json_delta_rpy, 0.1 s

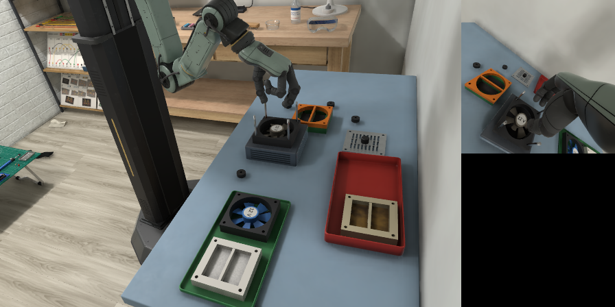R 511 -57 169, 0 0 -100, 99 14 0, 43, tips 20 25 149, 31 87 150, 8 87 150, -13 48 80. Camera 876 -818 623, -46 66 -60, 86 50 -12

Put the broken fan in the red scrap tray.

{"arm": {"position": {"x": -0.5, "y": -0.1, "z": -6.5}, "grip": 0.38}}
